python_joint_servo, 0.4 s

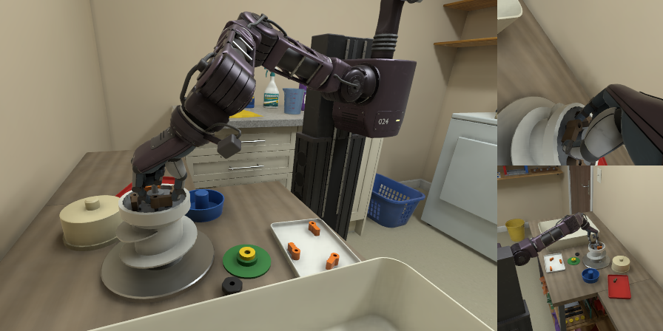R joints -2 109 -29 73 77 -76 79, 254 -686 949, -29 4 -96, -15 -99 0, 18, tips 13 18 104, 13 59 105, 6 37 59, -8 34 52, -17 33 48. Torso joints 608. Base. Camera 645 -721 1139, -85 41 -34, 42 91 4
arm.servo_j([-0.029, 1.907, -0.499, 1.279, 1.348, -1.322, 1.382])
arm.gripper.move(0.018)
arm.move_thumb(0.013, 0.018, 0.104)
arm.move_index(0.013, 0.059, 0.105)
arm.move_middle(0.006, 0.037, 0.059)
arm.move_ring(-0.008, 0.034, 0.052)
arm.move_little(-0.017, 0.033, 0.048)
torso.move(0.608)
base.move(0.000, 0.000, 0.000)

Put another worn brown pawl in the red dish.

arm.servo_j([-0.094, 2.133, -0.576, 1.254, 1.618, -1.247, 1.267])
arm.gripper.move(0.003)
arm.move_thumb(0.014, 0.028, 0.103)
arm.move_index(0.014, 0.048, 0.103)
arm.move_middle(0.006, 0.037, 0.054)
arm.move_ring(-0.008, 0.034, 0.049)
arm.move_little(-0.017, 0.034, 0.045)
